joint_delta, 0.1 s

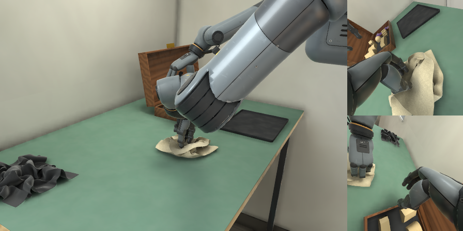R joints 60 72 -84 104 83 -26 -4, 585 -218 933, 0 0 -100, 67 74 -1, 40, tips 17 19 124, 26 75 125, 6 75 125, -13 40 67. L joints 31 22 -60 87 54 -53 -29, 472 -59 801, -1 4 -100, -12 99 4, 28, tips 17 -24 124, 25 -69 125, 6 -69 125, -13 -40 66. Torso joints 759. Base. Camera 42 745 1224, 48 -81 -34, -85 -52 4

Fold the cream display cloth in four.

R500500500499501500499499t500500500i500500500m500500500r500500500 L500497499494501503497500t500500500i500500500m500500500r500500500
